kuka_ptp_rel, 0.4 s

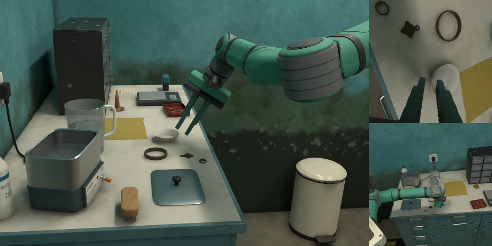R joints -71 74 100 112 -46 -77 20, 654 195 47, 43 19 -88, 81 35 47, 22. Camera -44 1097 474, 57 -74 -34, -79 -62 2

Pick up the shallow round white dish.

PTP_REL {A1 1.11, A2 -1.45, A3 0.80, A4 -3.90, A5 1.19, A6 2.29, A7 1.43}
